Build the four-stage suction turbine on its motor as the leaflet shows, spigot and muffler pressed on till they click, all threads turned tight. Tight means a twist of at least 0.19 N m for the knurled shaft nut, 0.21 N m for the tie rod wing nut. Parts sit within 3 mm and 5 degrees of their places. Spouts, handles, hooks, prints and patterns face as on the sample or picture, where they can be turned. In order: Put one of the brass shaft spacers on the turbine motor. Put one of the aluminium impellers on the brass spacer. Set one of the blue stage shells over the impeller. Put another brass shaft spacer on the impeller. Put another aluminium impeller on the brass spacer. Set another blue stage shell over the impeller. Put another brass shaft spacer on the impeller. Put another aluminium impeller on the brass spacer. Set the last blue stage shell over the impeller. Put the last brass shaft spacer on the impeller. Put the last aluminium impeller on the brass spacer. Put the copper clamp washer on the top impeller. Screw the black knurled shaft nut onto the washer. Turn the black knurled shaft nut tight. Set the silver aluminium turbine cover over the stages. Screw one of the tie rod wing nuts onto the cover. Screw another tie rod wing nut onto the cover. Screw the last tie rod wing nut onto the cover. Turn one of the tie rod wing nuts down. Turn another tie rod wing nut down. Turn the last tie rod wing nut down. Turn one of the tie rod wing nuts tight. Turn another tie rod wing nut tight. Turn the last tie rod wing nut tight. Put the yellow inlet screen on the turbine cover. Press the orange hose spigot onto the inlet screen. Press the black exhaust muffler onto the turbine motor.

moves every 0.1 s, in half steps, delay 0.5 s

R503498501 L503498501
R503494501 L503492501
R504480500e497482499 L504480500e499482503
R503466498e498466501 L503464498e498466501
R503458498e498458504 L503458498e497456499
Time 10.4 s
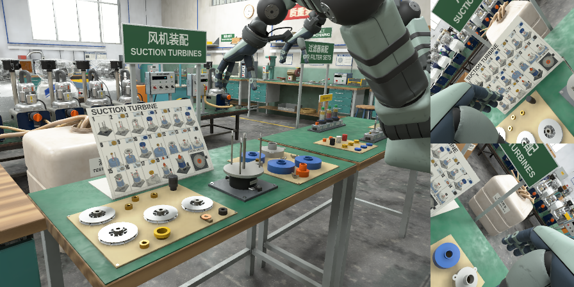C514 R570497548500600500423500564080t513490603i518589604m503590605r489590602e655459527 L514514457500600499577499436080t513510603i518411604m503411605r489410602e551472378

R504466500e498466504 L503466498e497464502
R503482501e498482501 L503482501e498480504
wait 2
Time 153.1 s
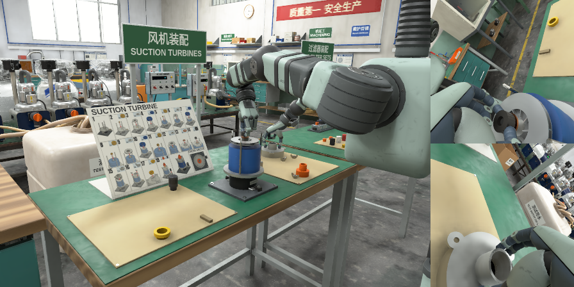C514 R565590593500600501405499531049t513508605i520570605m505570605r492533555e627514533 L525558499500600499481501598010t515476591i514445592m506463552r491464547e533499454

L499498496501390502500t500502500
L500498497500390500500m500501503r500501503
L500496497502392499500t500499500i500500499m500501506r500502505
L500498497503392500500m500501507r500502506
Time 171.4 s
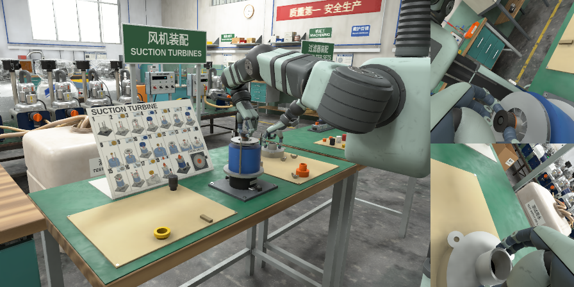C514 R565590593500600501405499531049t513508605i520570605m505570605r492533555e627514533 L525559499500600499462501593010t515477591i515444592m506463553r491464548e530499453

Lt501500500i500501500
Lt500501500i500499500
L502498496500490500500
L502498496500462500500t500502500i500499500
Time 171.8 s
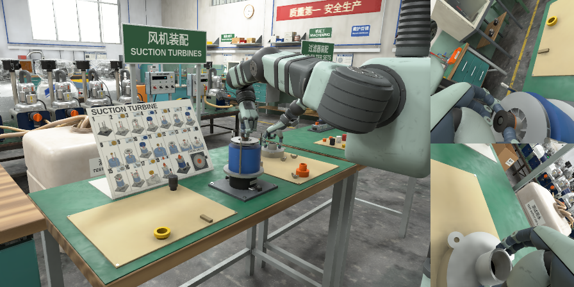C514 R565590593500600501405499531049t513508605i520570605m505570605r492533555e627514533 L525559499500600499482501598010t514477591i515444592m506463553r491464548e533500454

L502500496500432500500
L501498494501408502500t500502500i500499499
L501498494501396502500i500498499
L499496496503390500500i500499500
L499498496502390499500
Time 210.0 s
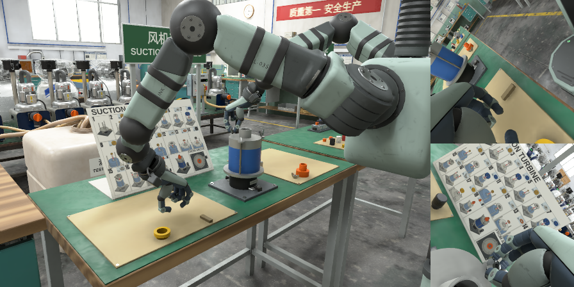C514 R514554509496600502413496549005t514530603i520549605m504548605r492536547e598472507 L477588425501600500425501434015t514480590i514441592m506463563r492466555e492483390

Rm499501500
R504498499t499499500i500501500
R503488500m500501499
R506476501t500499499i499501499
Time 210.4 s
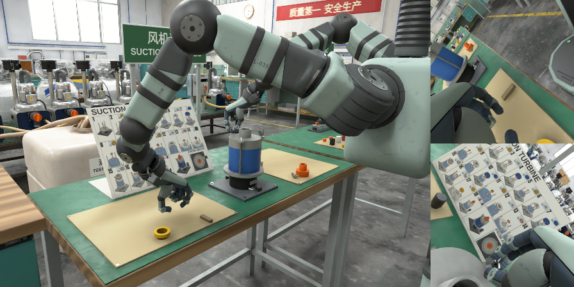C514 R514554510496600502413496549006t515530603i520549606m505548605r492536547e598472507 L477588425501600500425501434015t514480590i514441592m506463563r492466555e492483390

R511466501t500495500i499504499m499505499
R523468502500498500500t499494500i500505499m500506500r500499504
R548474507500496500500t499495501i500504500m501505501r500499505
R573488512500492500500r500500506
R592506517500488500500t499499501r500499505
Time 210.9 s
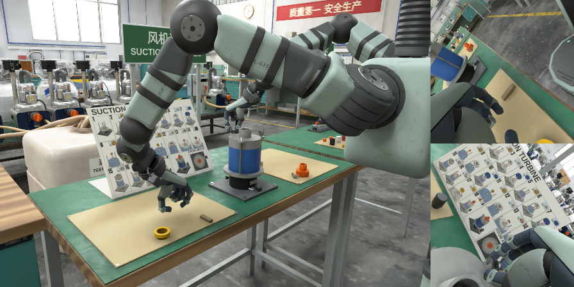C514 R514554509496600502413496549009t514529604i521552606m504550605r492536547e598472507 L477588425501600500425501434015t514480590i514441592m506463563r492466555e492483390

R598526518499482498500r500499504e585514549
R595550517499478498500
R588570515499474498500
R578584513499472496500
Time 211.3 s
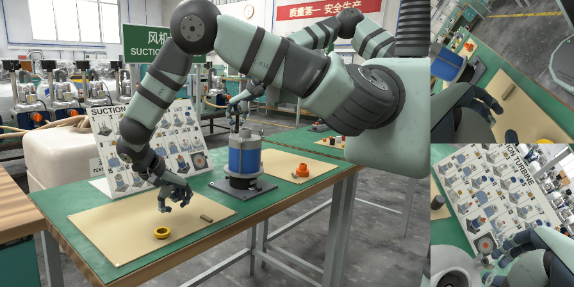C514 R519548510496600502412496548019t514524604i520556605m504555605r492535549e604468508 L477588425501600500425501434015t514480590i514441592m506463563r492466555e492483390

R571588511499472496500
R569590511500474497500
R566590510500478500500
R560584510500484500500
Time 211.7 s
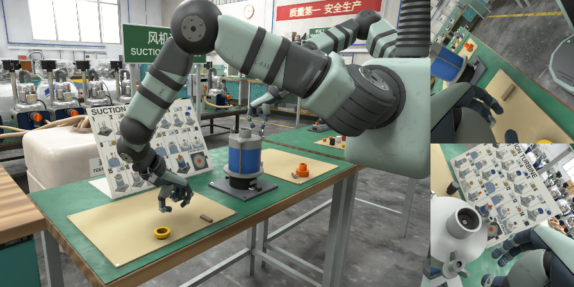C514 R537552514496600501407496537021t513522604i520556605m505556605r492534555e622470517 L477587425501600500425501434015t514480590i514441592m506463563r492466555e492484390

R553570508499490498500e535558520
R538550505
R524530504500498500500
R511514501
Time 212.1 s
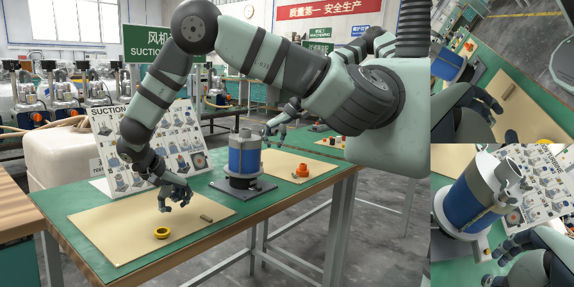C514 R552570517499600501402498519021t513522605i520556605m505556605r492534555e634481526 L477588425501600500425501434015t514480590i514441592m506463563r492466555e492484390

hold
hold
hold
hold
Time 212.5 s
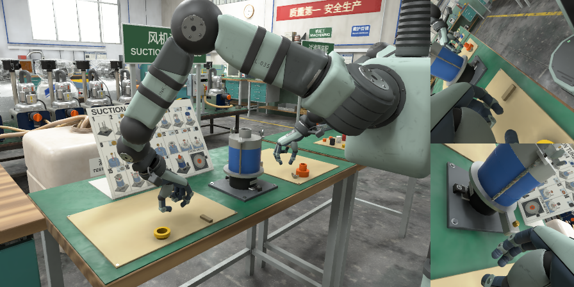C514 R563585519499600500401499511021t513522605i520556605m505556605r492534555e642493531 L477587426501600500425501434015t514480590i514441592m506463563r492466555e492484390

hold
R499498498
hold
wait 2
R510504499m500501500
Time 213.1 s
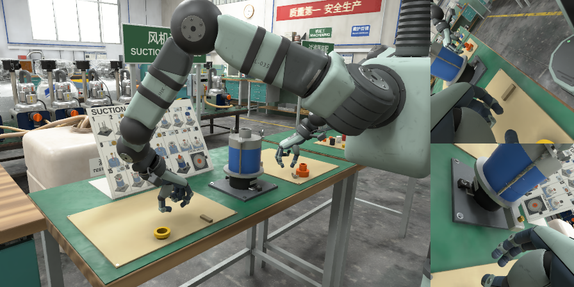C514 R564587519499600501401499511021t513522605i520556605m505556605r492534555e643494531 L477587425501600500425501434015t514480590i514441592m506463563r492466555e492484390

R518508500
R531518503
R539528506500502500500
R536534506
R525536505
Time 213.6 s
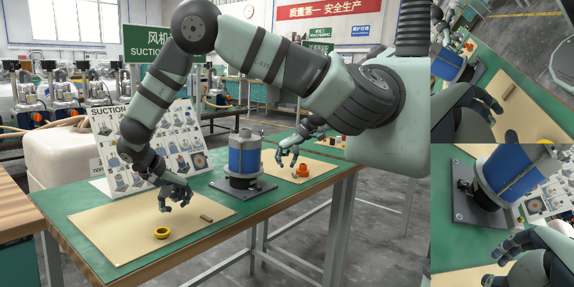C514 R564587519499600501401499511021t513522605i520556605m505556605r492534555e643494531 L477587425501600500425501434015t514480590i514441592m506463563r492466555e492484390

R513530503
R504522499
R502510499
hold
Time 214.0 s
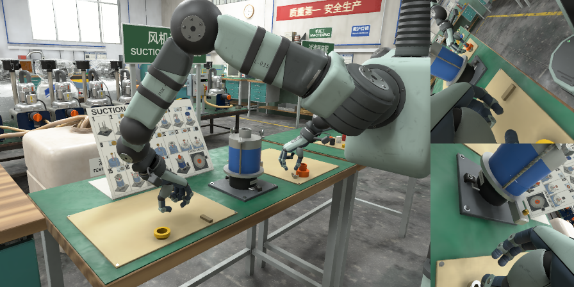C514 R569591520499600501401499511021t513522605i520556605m505557605r492534555e647497531 L477587425501600500425501434015t514480590i514441592m506463563r492466555e492484390

hold
Rt500502500i500499500m500498500
Rt500505500i500496500m500495500
Rm500495500
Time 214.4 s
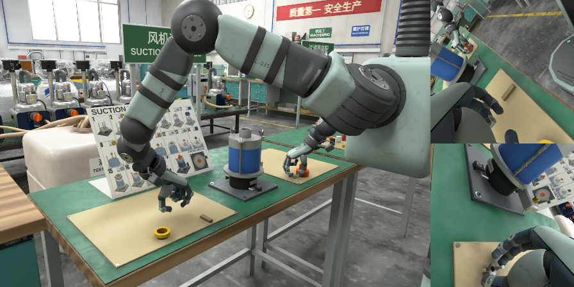C514 R573597521500600501401500511021t513522605i520556605m505557605r492534555e648501532 L477587426501600500425501434015t514480590i514441592m506463563r492466555e492484390

Rt500505500i500496500m500495500
Rt500505500i500495500m500495500
R502498499m500495500
Rt500501499m500499499
Rt500508497i499498499m500496498
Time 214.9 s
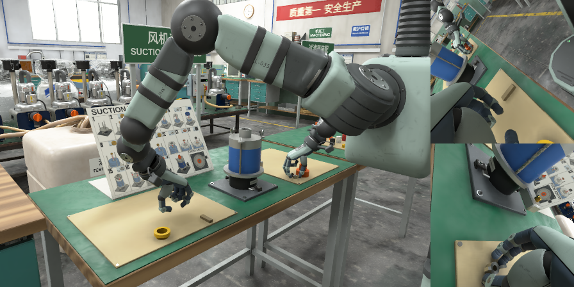C514 R573598521500600501401500511018t513524605i520555605m505555605r492534555e648501532 L477587425501600500425501434015t514480590i514441592m506463563r492466555e492484390

Rt501516494i499495498m500493496r500500498
Rt502521491i498492496m500490495
Rt500513496i499495498m500492497r500500497
Rm499492496
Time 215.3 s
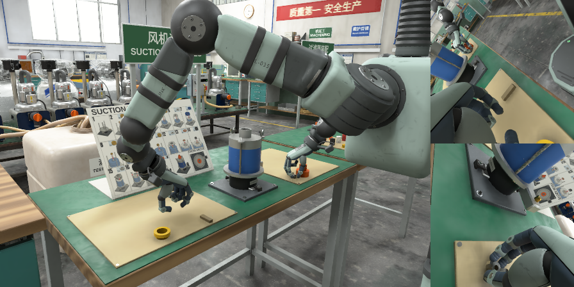C514 R573598521500600501401500511009t513528605i520550605m505550606r492534555e648501532 L477587425501600500425501434015t514480590i514441592m506463563r492466555e492484390

R502496499r500500498
R502488499r500500498
R502474499
R499450496r500500498
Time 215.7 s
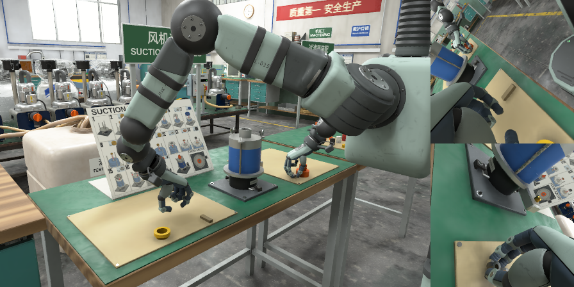C514 R573598521500600501401500511006t514531604i520549605m505550605r492534554e648501532 L477587425501600500425501434015t514480590i514441592m506463563r492466555e492484390

R494426492
R480408485r500500498e506448485
R468400477503500500500
R456400469
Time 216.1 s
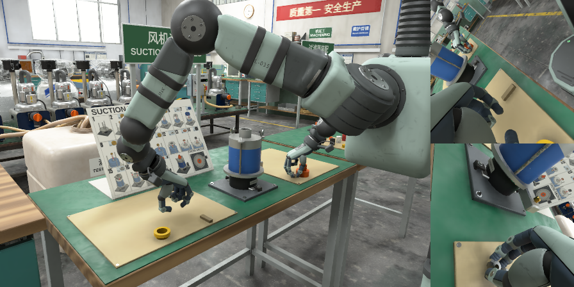C514 R573597521500600501401499511006t514530604i520549605m504550605r492534551e649500532 L477587425501600500425501434015t514480590i514441592m506463563r492466555e492484390

R449404464r500501499
R444410461
R441412458501500502500
R439416457
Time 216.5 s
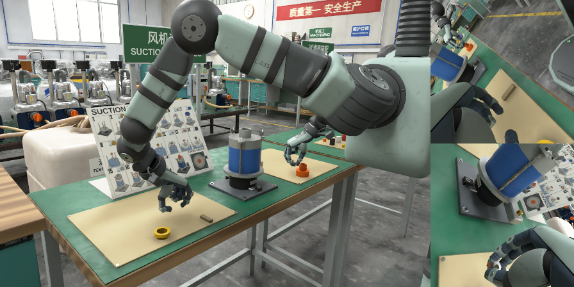C514 R570583519499600501401499511006t514530604i520549605m504550605r492534549e651492529 L477587426501600500425501434015t514480590i514441592m506463563r492466555e492484390

R434422456503500500500t499512495r500501499
R425436451503500500500
R416452445e414468459
R410478442501500502500e404486463
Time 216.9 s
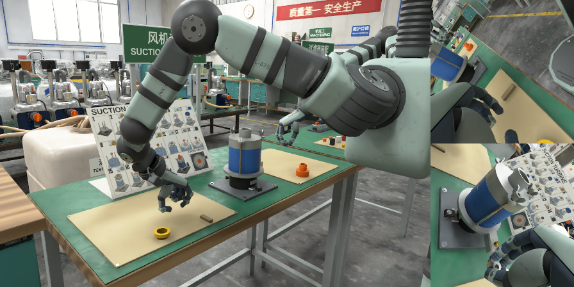C514 R560563512499600502401499511006t514530604i520549605m504550605r492535548e643477524 L477587425501600500425501434015t514480590i514441592m506463563r492466555e492484390

R412500441e397498464
R421518446
R433524454500500503500
R455522467
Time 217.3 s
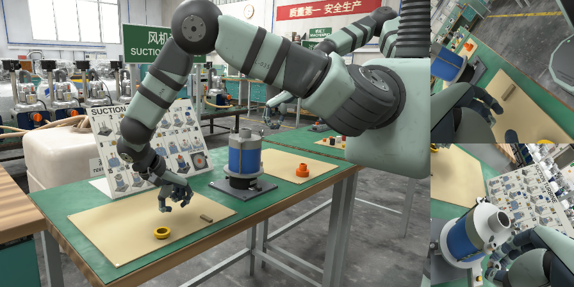C514 R546547502499600503401498511006t513531604i520549605m504550605r492536547e630465515 L477587425501600500425501434015t514480590i514441592m506463563r492466555e492484390

R473512481
R491504492
hold
R503500500
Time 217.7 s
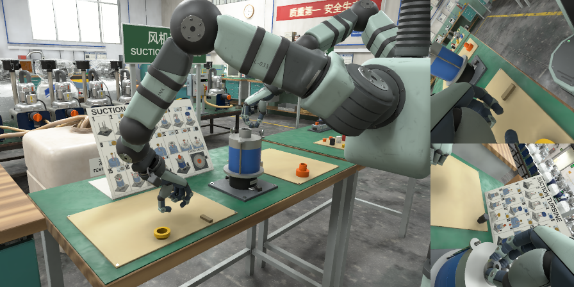C514 R527546490499600504401498511006t513531604i520549605m504550605r492536547e610463507 L477588425501600500425501434015t514480590i514441592m506463563r492466555e492484390

hold
hold
hold
R506498501
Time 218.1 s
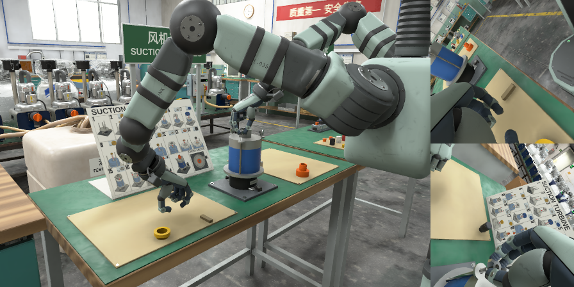C514 R520550485498600503401498511006t513531604i520549605m504550605r492536547e602465504 L477588425501600500425501434015t514480590i514441592m506463563r492466555e492483390

R507498502
Rt498512496
hold
hold
hold
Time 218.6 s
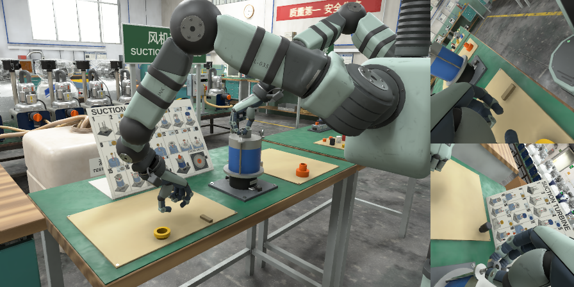C514 R519550485498600503401497511006t513531604i520549605m504550605r492536547e602465504 L477588425501600500425501434015t514480590i514441592m506463563r492466555e492484390

R502502499
R503506497
R504510499
R504510499
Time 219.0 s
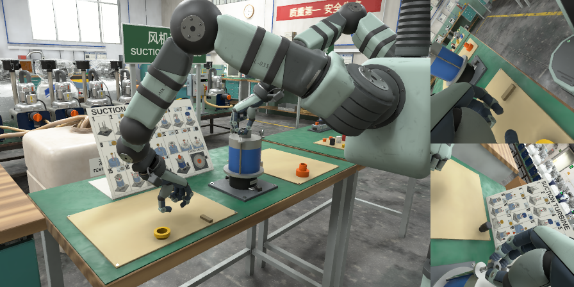C514 R520550486498600503401497511006t512530604i520549605m504550605r492536547e602465504 L477588425501600500425501434015t514480590i514441592m506463563r492466555e492484390

R503508500
R503508500
R503510500
R504510499t500513495
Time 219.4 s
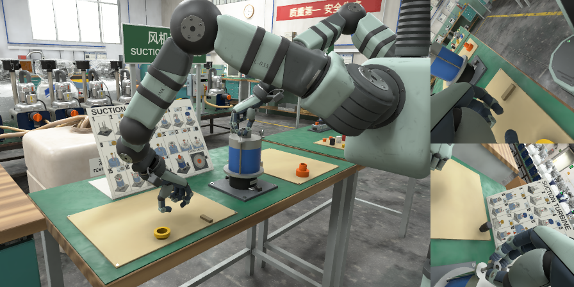C514 R520551485498600503401497511006t512530604i520548605m504550605r492536547e602466504 L477588425501600500425501434015t514480590i514441592m506463563r492466555e492484390

R504506502t500515494i499494498m500491496
Rt500512496i499496499m501492497
Ri499495498
Rt500514495i499494498m500490496
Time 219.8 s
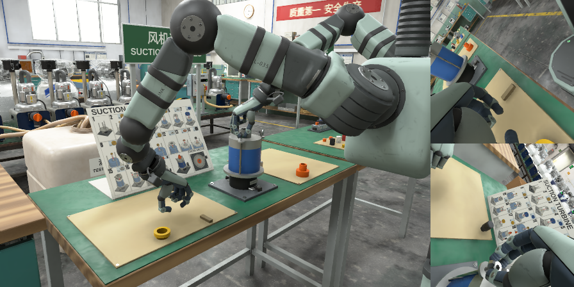C514 R520553485497600503401497511006t512530604i520548604m504550605r492536547e601467504 L477587425501600500425501434015t514480590i514441592m506463563r492466555e492483390

Rt500508497i499496498m499494497
Rt500503499i500499500m499498499
Rt499500500i500501500m500501500
Rt500499500
Ri500501500m500501500
R503488500t500499500i500501500m500501500
R504476499t500497500i500503500m500503500
R504468499500500503500t500495500i499505500m500505499r500499502
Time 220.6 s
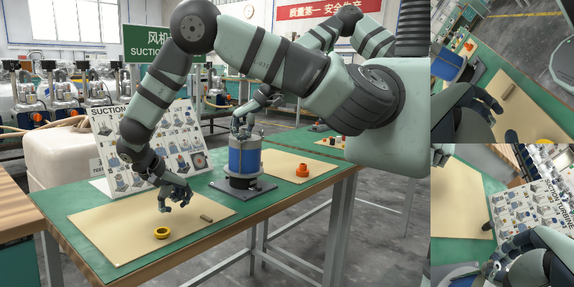C514 R520554485498600503401497511008t513530604i520550605m505552606r492536547e600467504 L477588425501600500425501434015t514480590i514441592m506463563r492466555e492483390

R504466499499500508500t500495500m500503499r500499504
R507468499500500518500t500496500i500503500r500499504
R512472498502500527500r500499505
R513474497500500531500r500499505
R516478497500500528500
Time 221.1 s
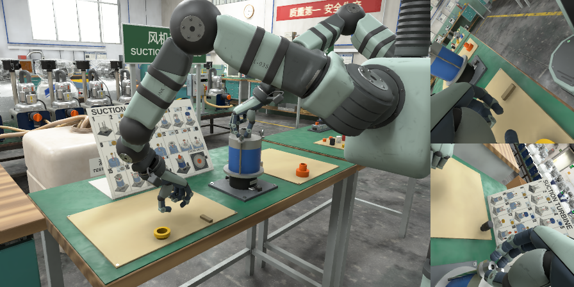C514 R520551485498600503401497511013t513528604i520552605m505554606r492536547e601466504 L477588425501600500425501434015t514480590i514441592m506463563r492466555e492483390

R519488497501500523500
R517498496500498513500
R512502495499498506500
R506500498
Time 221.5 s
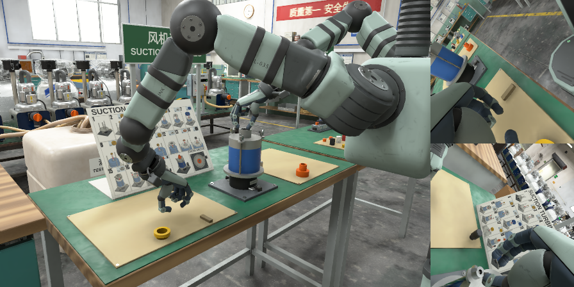C514 R521545485483599504402483511020t513523604i520556605m505556605r492534552e607464506 L477588425501600500425501434015t514480590i514441592m506463563r492466555e492483390

hold
hold
Rt504501501i500504501m500501501
Rt524512498i501519501m501510503r500499506
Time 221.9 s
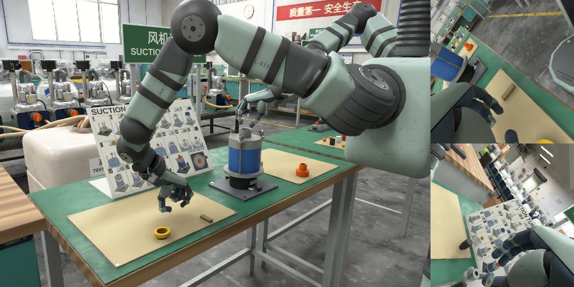C514 R523543485470595504405470510020t513523604i520556605m505556605r492534555e612464509 L477587425501600500425501434015t514480590i514441592m506463563r492466555e492484390

Rt539528487i502542493m500536503r499506528
Rt540543473i502552483m499560490r496541545
Rt519550463i501542479m498558480r494579529
Rt497542467m498536481r495580503
Rt488526479i500509492m499515488
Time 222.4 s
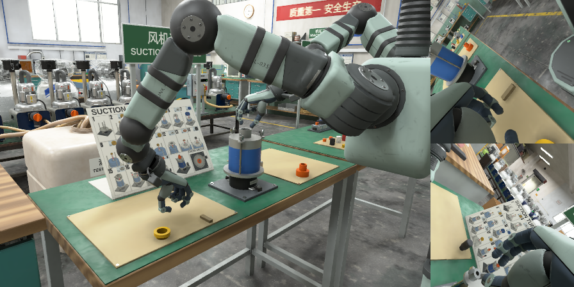C514 R523543485470595504405470510021t515523605i520558606m505557605r492534555e613465510 L477588425501600500425501434015t514480590i514441592m506463563r492466555e492484390

Rt494509492i499500501m500503497
Rt497496503i495483513m499482512r500497502
Rt496483510i492455522m499442514r502463515
Rt486471511i494434517m501418487r504426500
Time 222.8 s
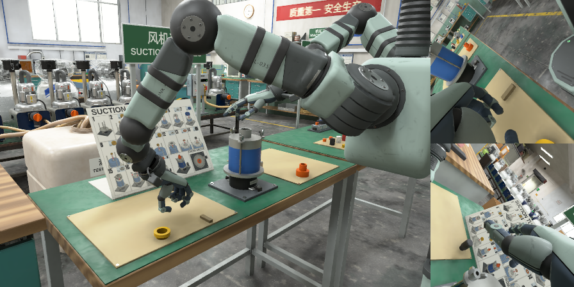C514 R523543485470595504405470510033t559569576i522612590m504617596r488585602e613465510 L477588425501600500425501434015t514480590i514441592m506463563r492466555e492484390

Rt476462503i497442507m502432463r505426469
Rt476467496i499465499m503465462r505452458
Rt482477494i500487498
Rt491490496i500496499m500498494
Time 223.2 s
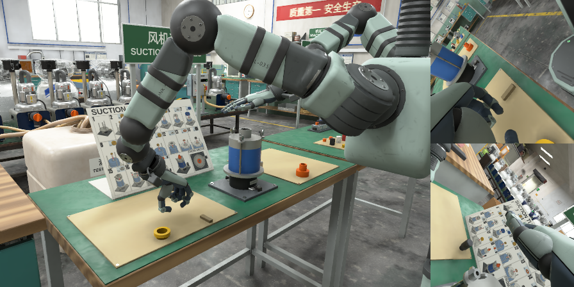C514 R523543485470595504405470510016t549583565i519608594m503616597r486614589e613465510 L477588425501600500425501434015t514480590i514441592m506463563r492466555e492484390

Rt496497499i500497499m500500495r500499494
R503504500t499498499i500497499r500500496
R504516499t498498499
R504532499t498498499i500498499
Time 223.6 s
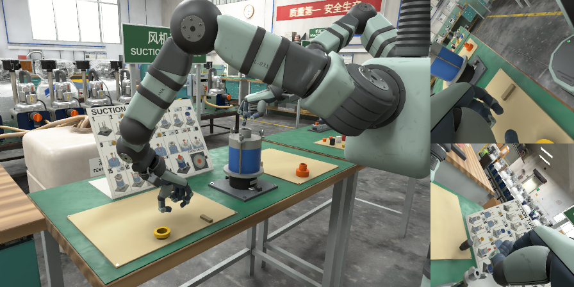C514 R523543485470595504405470510000t526545571i514545606m505537568r491534565e613465510 L477588425501600500425501434015t514480590i514441592m506463563r492466555e492484390

R503548500e474534516
R503550500e476538518
R503538500i500498500
R504522499
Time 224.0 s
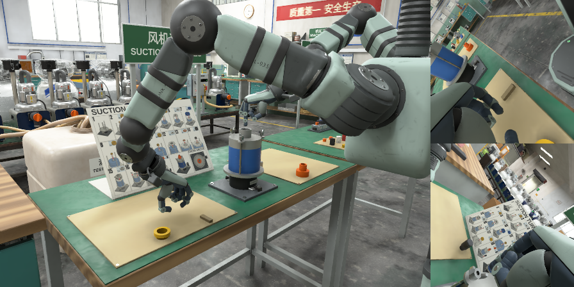C514 R523544485470595504405470510000t520539568i514542605m505537563r492533556e612465510 L477587425501600500425501434015t514480590i514441592m506463563r492466555e492484390

R504508499
Ri500501500
hold
hold
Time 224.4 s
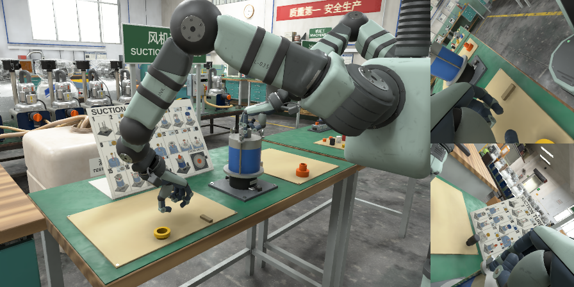C514 R523553485470595503405470510000t518537567i514540604m505537562r492534556e608470513 L477588425501600500425501434015t514480590i514441592m506463563r492466555e492484390

R495498497
R488498492
R481498487i499504502
R477498488i499504502
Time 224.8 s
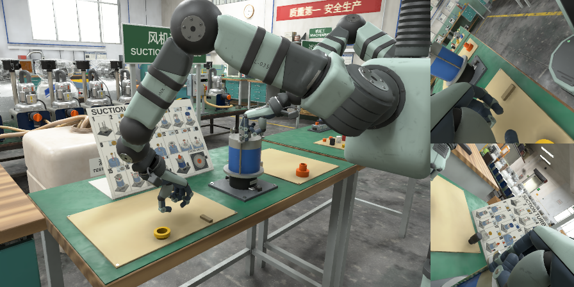C514 R523555485470595504405470510000t518537567i515539604m505537562r492534556e607472513 L477587425501600500425501434015t514480590i514441592m506463563r492466555e492484390

R475498495i499504502
R477498504i500502501
R485498513
R492500522
